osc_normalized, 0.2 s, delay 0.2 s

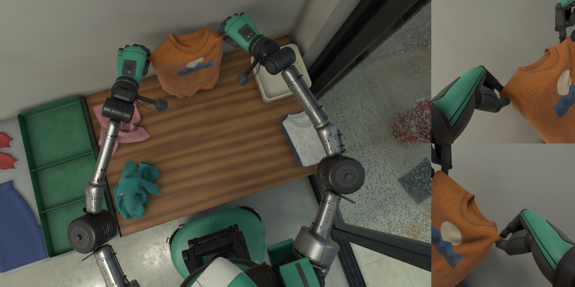R 773 -239 367, 50 23 -83, 76 34 56, 0, tips 15 36 125, 17 52 126, 6 45 63, -10 43 56, -22 42 51. L 773 -11 373, 51 -26 -82, -74 35 -57, 0, tips 15 -36 125, 17 -51 125, 7 -45 63, -10 -43 56, -22 -42 51. Base. Camera 341 -74 1164, 16 -5 -99, -32 -95 0

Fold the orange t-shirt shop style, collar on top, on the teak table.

[-0.106, -0.004, -0.135, -0.013, 0.024, 0.022, 1.00, 0.000, 0.000, 0.000, 0.000, 0.000, 0.000, 0.000, 0.000, 0.000, 0.000, 0.000, 0.000, 0.000, 0.000, 0.000, -0.109, 0.001, -0.136, 0.010, 0.022, -0.031, 0.99, 0.000, 0.000, 0.000, 0.000, 0.000, 0.000, 0.000, 0.000, 0.000, 0.000, 0.000, 0.000, 0.000, 0.000, 0.000, 0.000, 0.000, 0.000]
